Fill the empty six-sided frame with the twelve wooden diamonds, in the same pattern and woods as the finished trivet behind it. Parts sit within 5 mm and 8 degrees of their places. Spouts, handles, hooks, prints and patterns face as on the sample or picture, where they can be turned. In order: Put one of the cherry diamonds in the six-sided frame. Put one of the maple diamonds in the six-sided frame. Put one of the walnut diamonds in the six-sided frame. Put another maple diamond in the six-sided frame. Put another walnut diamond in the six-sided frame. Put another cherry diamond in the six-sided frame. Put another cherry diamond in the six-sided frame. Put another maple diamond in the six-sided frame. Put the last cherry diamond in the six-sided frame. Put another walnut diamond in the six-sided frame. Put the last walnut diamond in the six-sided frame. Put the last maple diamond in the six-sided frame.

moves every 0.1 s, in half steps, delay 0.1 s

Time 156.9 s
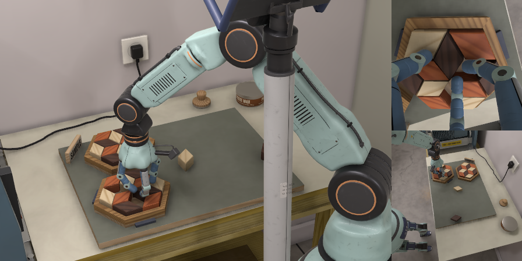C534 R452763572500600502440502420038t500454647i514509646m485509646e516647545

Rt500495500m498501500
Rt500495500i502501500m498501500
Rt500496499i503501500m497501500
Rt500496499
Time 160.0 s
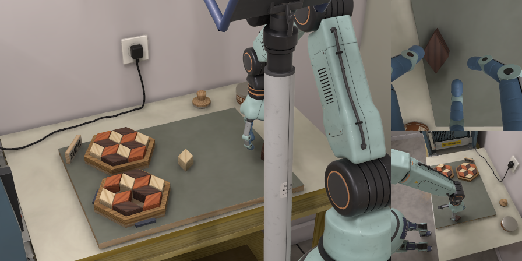C534 R531762621499600500401499514054t500444647i522513647m479513647e554638564

R509504505
hold
hold
hold
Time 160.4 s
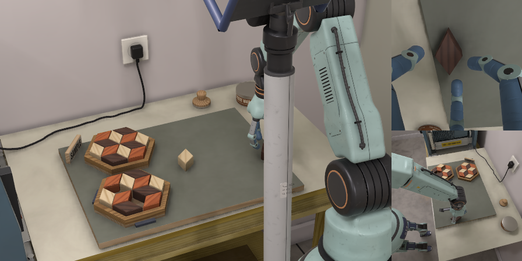C534 R534763623499600500402499520054t500444647i522513647m479513647e555639565

R499510502501500498500t500513500i495497500m504497500
R499522502
R499528502500500497500t500512500i495497500m505497500
R502526501t500512500i497498500
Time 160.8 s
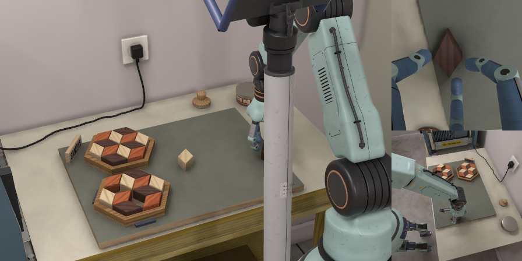C534 R534766624500600500402500520041t500455647i518510647m482510647e554640566

R502520501t500512500
R500512500t500501499i497498499m502498499
Rt500503498i493494496m506494496
Rt500504498i492493496m507493496
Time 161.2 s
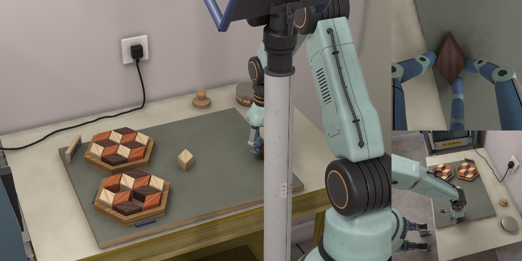C534 R534769624501600500402501520035t500460647i515510647m485510647e553642569

R500502500t500506499i494495497m506495497
hold
hold
R500500500
R500494500
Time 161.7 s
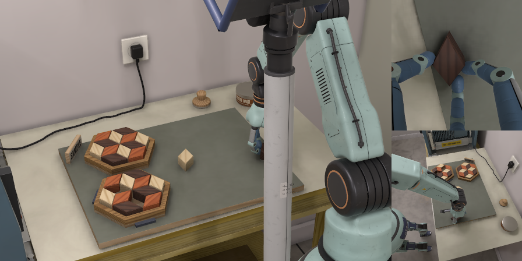C534 R534770624501600500402501520031t500459646i512509645m488509645e553642569

R496484499502498501500
R482464491502492501500
R464446481500484500500
R440442469500478500500
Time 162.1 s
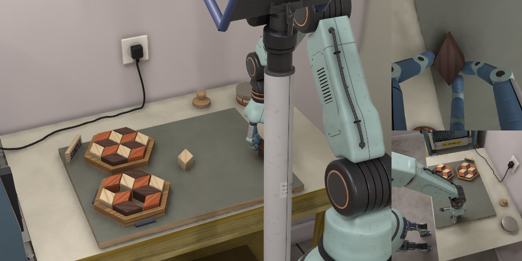C534 R531764622500600501401500516031t500459647i511509645m488509645e553640566

R422448463500474500500
R415470459500472500500
R412488457499472502500
R412496457499474502500
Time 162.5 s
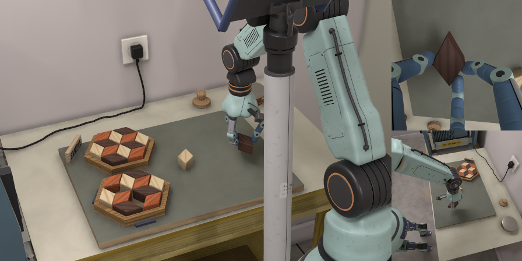C534 R514755614501600501400501496031t500459647i511509645m488509645e550635558

R414498456499474502500
R414500456499472502500
R413502458499472502500
R413502458499474502500
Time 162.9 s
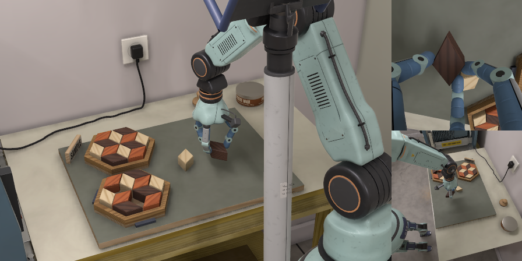C534 R492755603500600501404500473030t500459647i511509645m488509645e540637555

R413500458499474502500
R414500456499472502500
R412500457499472502500
R413500458499474502500
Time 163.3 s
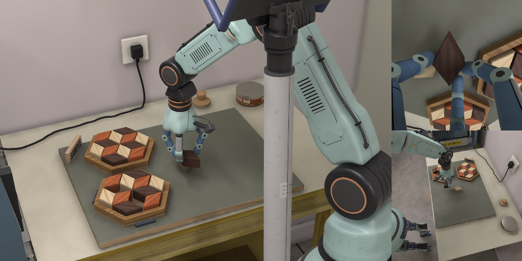C534 R476755595500600500410500456030t500459647i511509645m488509645e533640553

R413500458499474502500
R414500456499472502500
R414502456499472502500
R412502457499474502500
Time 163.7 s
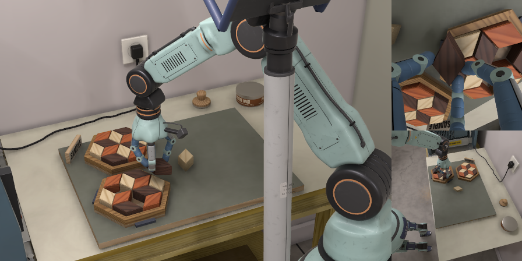C534 R454755584500600499423499436030t500459647i511509645m488509645e519647550

R413504458500474500500
R419506460500472500500
R431510465499474502500
R454508478499482502500
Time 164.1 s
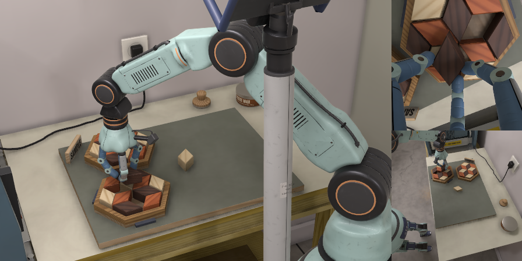C534 R438756576500600499436500423030t500459647i511509645m488509645e511653547

R476506488499490502500
R491502495
hold
hold
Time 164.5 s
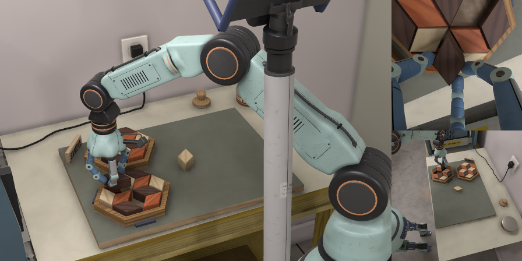C534 R433757574500600499441499419030t500459647i511509645m488509645e506657546

hold
R502504501505500497500
R500506500509500495500
R500510500508500496500
R500514500
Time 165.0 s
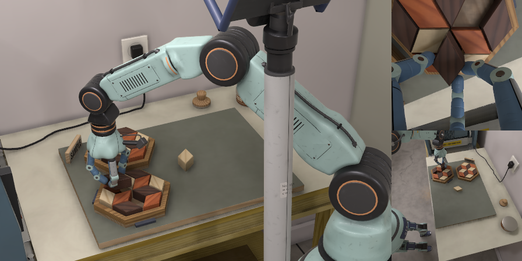C534 R433758574502600502441502419030t500459647i511509645m488509645e506658545

R500520500501500498500
R500520500
R500518500
R500512500
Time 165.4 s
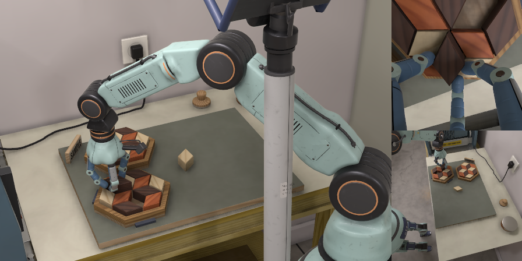C534 R433762574503600504441505419030t500459647i511509645m488509645e504660545

R500506500
hold
hold
hold
Rt500494501i502501500m498501500
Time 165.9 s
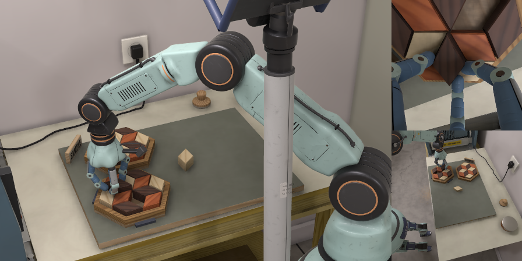C534 R433763574503600504441505419030t500459647i511509645m488509645e504660545

hold
Rt500494501
Rt500494500i502501500m498501500
Rt500495500i502500500m498500500
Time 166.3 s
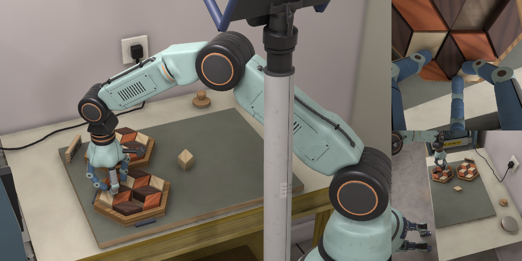C534 R433763574503600504441505419037t500453648i513509645m487509645e504660545

Rt500496500i503500500m497501501
Rt500496499i503500500m496501501
Rt500496499i503501501
Rt500496499i503502501m497501501
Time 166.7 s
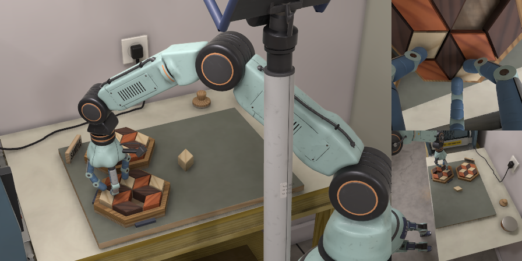C534 R433763574503600504441505419045t500447647i516510645m483510646e504660545

Ri503502501m496501501
Rt500499500
Ri503501500m496501501
Ri503501500m496502501
R503496503
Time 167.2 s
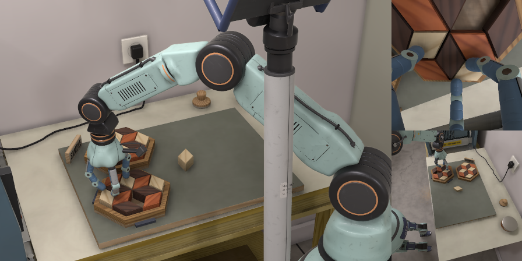C534 R433763574503600504441505419052t500444647i520512646m480511646e504660545

R509490508500502500500m497503501
R528484523500510500500
R550480540499516502500m501500500
R569488558499518502500
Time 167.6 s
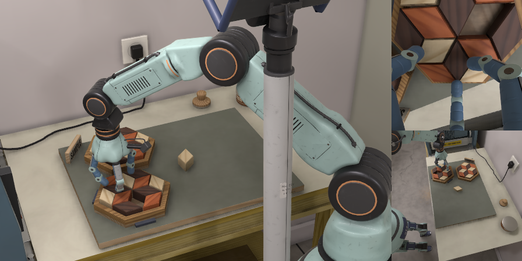C534 R437761577503600504437504422055t500444647i521512646m477513647e506658546

R580496567499520502500
R583500570499520502500
R584500571499520502500
R584502571499520502500
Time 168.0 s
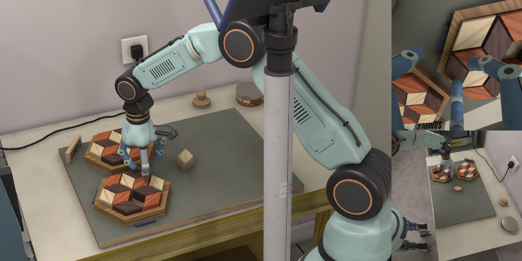C534 R455760592501600502426502432054t500444647i521512646m478513647e516651553

R584504568499520502500
R578510563500520500500
R567516557500518500500
R545514539500514500500
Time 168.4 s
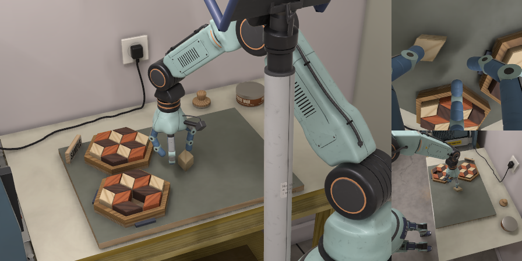C534 R472761606500600501417501444054t500444647i521512646m479513647e526648559

R525508520500508500500
R508504506
R502500501
hold
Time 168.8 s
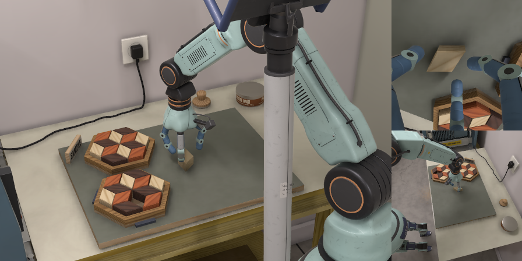C534 R477763610500600501414500449054t500444647i521512646m479513647e528648562

hold
R499512502498502499500t500507500i496498500m505497500
R499522502t500513500
R500528503t500512500m505497500
R500528503t500512500i496498501
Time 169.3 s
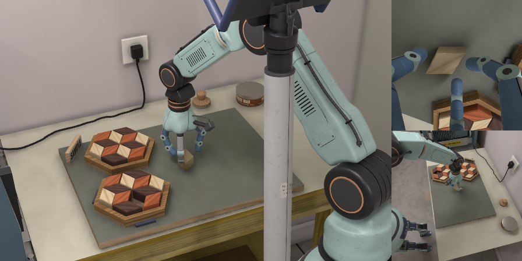C534 R477765611500600500414500449046t500451647i519511646m482511647e527650563

R500520500t500512500
R500512500t500506500i499500500
Rt500502499i496496497m506495497
R498506499t500503498i494494495m508493495
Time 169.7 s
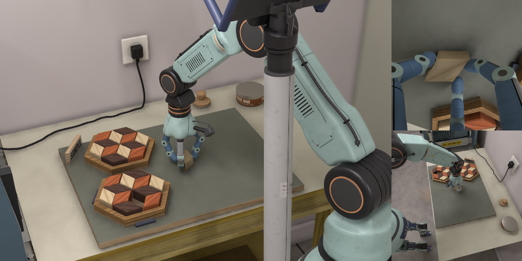C534 R477769611500600500414501449036t500461647i516511647m484511647e526652565

Rt500504498i495494496m507494496
Rt500507499i496496499
Rt500508499m504495499
R500500500
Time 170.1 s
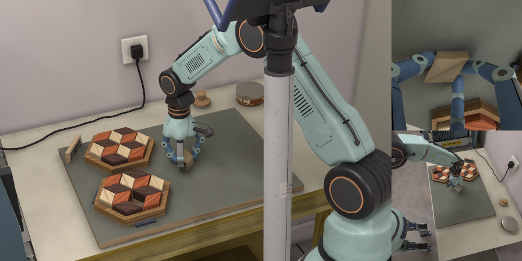C534 R477770611500600500414501449031t500459646i513508645m488509645e526652565

R500494500
R498484496499498502500t500507499i498496498m503493498
R491464482499494502500
R482446465500490500500
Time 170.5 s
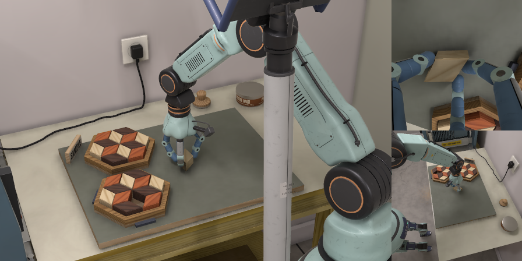C534 R477767610500600500414500448031t500459647i513508646m488508646e527650563

R468442444500486500500
R458448428500482500500
R455470422499480502500i499496499
R453488421499482502500
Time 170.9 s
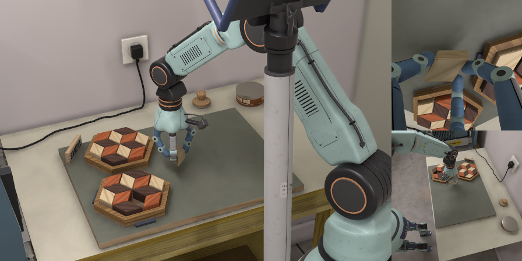C534 R469756597500600500421500439031t500459647i513508645m488508646e527643553

R452496420499482502500
R453500418499482502500i499496499m502493497
R454502417499482502500
R455504419497482500500
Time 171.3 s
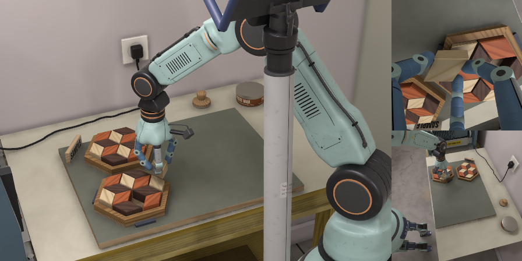C534 R460755581499600500429499430031t500459647i513508646m488508646e524642548

R458508428497482500500
R464510437499482502500
R476508457500486500500
R488504477500492500500
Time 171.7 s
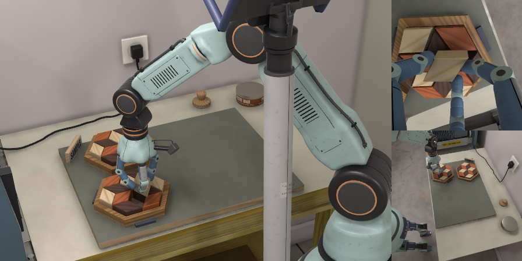C534 R451757565499600499440498420031t500459647i513508646m488508646e519643542

R495502491
R498500499499500502500
R500500500
hold
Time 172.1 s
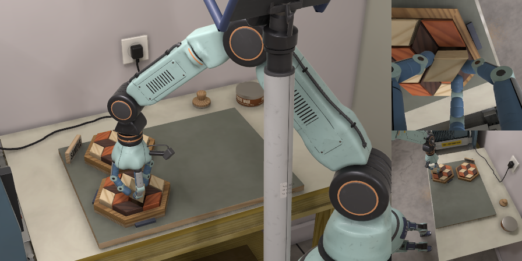C534 R449757562498600499442498418031t500459647i513508646m488508646e517644541

hold
R499502502503502497500
R496506502507506495500
R497512500507504495500
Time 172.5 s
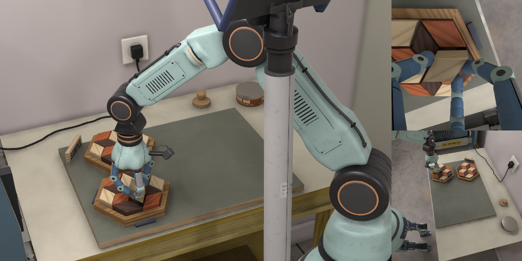C534 R449758562500600501441501420031t500459647i513508646m488508646e516645540

R498516499503502497500i500496499m502494498
R500518500
R499518502
R500516500
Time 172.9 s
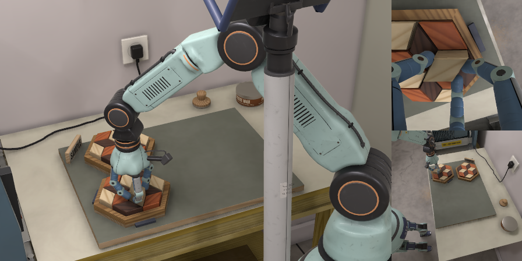C534 R449762562502600502440503420032t500458647i514507646m488508646e514647541

R500514500
hold
hold
R502500501
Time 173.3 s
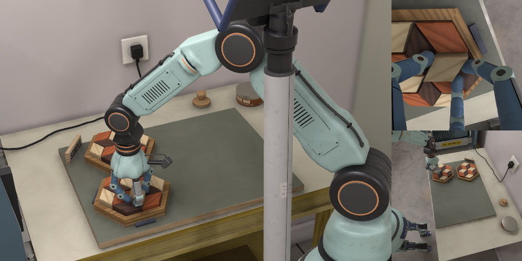C534 R449763562502600502440503420032t500458647i514507646m488508646e513647541

hold
hold
hold
Rt500494501i502501500m498501500
hold
